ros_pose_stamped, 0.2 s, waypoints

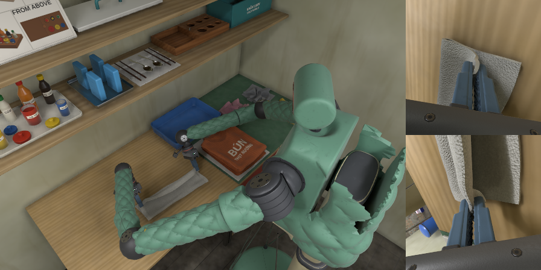R 623 -56 53, -58 15 -80, 77 -19 -60, 5. L 716 315 48, -59 15 -80, 77 -20 -61, 5. Base. Camera -68 810 1440, 42 -57 -71, -80 -60 0
right_pose: {position: {x: 0.6229, y: -0.0563, z: 0.0533}, orientation: {x: -0.749, y: -0.582, z: 0.193, w: 0.253}}
right_gripper: {position: 0.0046}
left_pose: {position: {x: 0.7162, y: 0.3150, z: 0.0480}, orientation: {x: -0.749, y: -0.580, z: 0.198, w: 0.251}}
left_gripper: {position: 0.0047}
base: {forward: 0.0000, left: 0.0000, turn_left: 0.000}

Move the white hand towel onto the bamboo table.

right_pose: {position: {x: 0.6332, y: -0.0584, z: 0.0372}, orientation: {x: -0.744, y: -0.571, z: 0.213, w: 0.275}}
right_gripper: {position: 0.0000}
left_pose: {position: {x: 0.7307, y: 0.3122, z: 0.0344}, orientation: {x: -0.744, y: -0.571, z: 0.213, w: 0.273}}
left_gripper: {position: 0.0000}
base: {forward: 0.0000, left: 0.0001, turn_left: 0.000}
